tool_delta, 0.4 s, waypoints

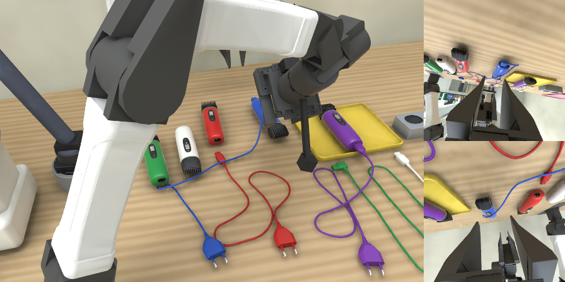R 116 398 538, -19 71 68, -97 -1 -26, 55. L 42 390 793, 17 74 -66, 97 0 25, 32. Camera 1266, -3 63 77, 100 5 0

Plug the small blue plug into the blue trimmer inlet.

done
